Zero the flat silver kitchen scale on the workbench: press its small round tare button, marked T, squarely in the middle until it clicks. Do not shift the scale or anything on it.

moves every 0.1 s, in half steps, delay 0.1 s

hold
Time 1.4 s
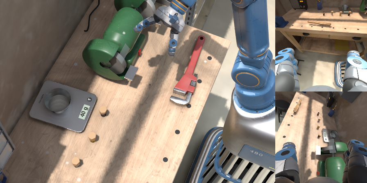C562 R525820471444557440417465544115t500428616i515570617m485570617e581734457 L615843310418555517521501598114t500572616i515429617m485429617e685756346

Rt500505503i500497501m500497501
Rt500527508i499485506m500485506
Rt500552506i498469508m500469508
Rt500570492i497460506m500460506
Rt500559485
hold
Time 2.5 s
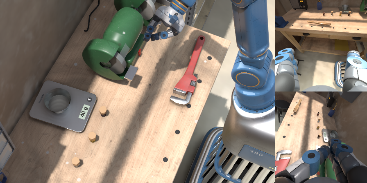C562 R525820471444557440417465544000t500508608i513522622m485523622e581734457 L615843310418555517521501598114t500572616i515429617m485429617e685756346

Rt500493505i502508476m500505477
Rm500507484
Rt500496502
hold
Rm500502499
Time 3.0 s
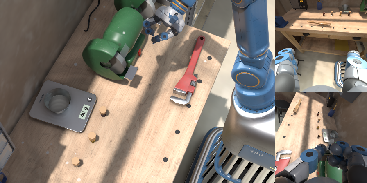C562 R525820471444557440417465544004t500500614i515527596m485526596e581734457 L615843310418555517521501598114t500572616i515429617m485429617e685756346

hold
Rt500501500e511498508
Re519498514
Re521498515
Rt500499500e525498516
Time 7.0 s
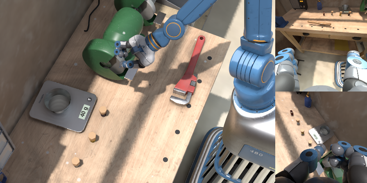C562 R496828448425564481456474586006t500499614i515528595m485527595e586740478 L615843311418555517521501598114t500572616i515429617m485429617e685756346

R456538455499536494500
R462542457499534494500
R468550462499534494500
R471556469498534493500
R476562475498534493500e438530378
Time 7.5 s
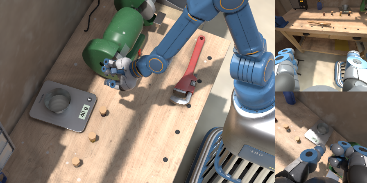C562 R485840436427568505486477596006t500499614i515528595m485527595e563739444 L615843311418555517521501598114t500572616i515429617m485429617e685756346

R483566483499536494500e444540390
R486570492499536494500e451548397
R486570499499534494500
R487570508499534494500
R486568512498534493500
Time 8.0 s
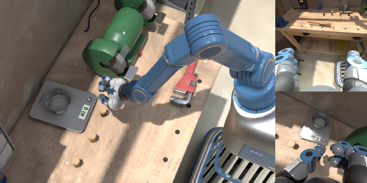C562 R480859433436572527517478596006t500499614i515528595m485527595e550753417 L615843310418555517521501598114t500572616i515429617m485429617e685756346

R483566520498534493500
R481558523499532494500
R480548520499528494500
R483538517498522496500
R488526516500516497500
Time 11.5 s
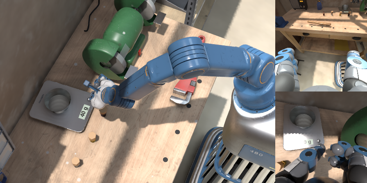C562 R474862439454577545548479585006t500499614i515528595m485527595e545758416 L615843310418555517521501598114t500572616i515429617m485429617e685756346

R516478485
Rt500501500
hold
hold
Rt500499500
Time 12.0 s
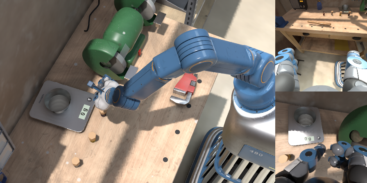C562 R476859437454577545548479585005t500500614i515528595m485527595e547755417 L615843310418555517521501598114t500572616i515429617m485429617e685756346

Rt500489505i500503507m500503507
Rt500466510i500515519m500515519
Rt500448508i500532523m500532523
Rt500441498i500537515m500538515
Rt500457494m500528505
Rt500472491
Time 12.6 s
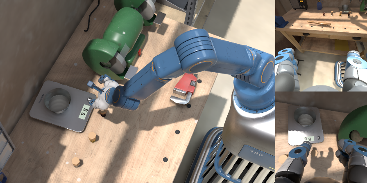C562 R476859437454577545548479585089t500448623i515559619m485559619e547755417 L615843310418555517521501598114t500572616i515429617m485429617e685756346

Rt500487494i500508498m500508498
hold
hold
hold
Rt500499500
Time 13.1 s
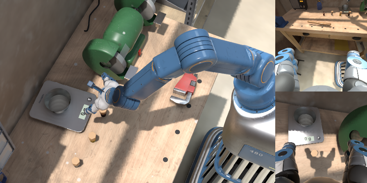C562 R476859437454577545548479585115t500428615i515570617m485570617e547755417 L615843310418555517521501598114t500572616i515429617m485429617e685756346

hold
hold
hold
hold
hold
hold
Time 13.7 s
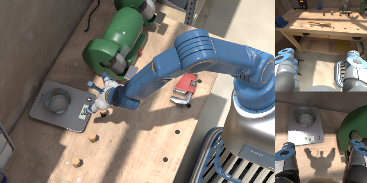C562 R476859437454577545548479585115t500428616i515570617m485570617e547755417 L615843310418555517521501598114t500572616i515429617m485429617e685756346

hold
hold
hold
hold
hold
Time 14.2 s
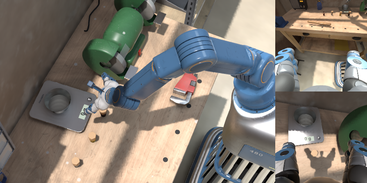C562 R476859437454577545548479585115t500428616i515570617m485570617e547755417 L615843310418555517521501598114t500572616i515429617m485429617e685756346

done
